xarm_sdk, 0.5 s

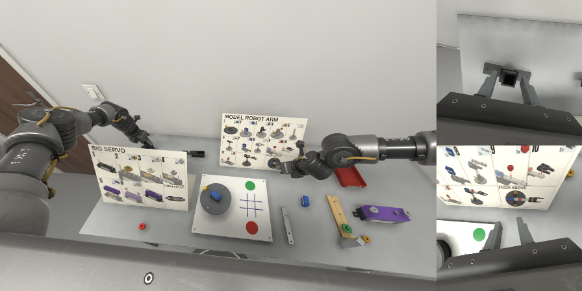R 509 -258 145, 49 13 -86, 26 -97 0, 32. L 658 484 75, 25 -5 -97, -19 -98 0, 49. Base. Head 5 50. Camera 127 7 727, 64 6 -77, 9 -100 0
right.set_servo_cartesian([509.0, -258.0, 145.5, -179.8, -30.3, 14.7])
right.set_gripper_position(246)
left.set_servo_cartesian([657.7, 484.4, 75.0, 179.8, -15.1, -10.8])
left.set_gripper_position(381)
base.move(0.0, 0.0, 0.0)
head.move(5.1, 50.0)

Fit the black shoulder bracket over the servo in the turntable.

right.set_servo_cartesian([509.1, -257.7, 145.5, -179.8, -30.3, 14.7])
left.set_servo_cartesian([658.4, 484.5, 67.9, 179.8, -15.1, -10.8])
left.set_gripper_position(72)
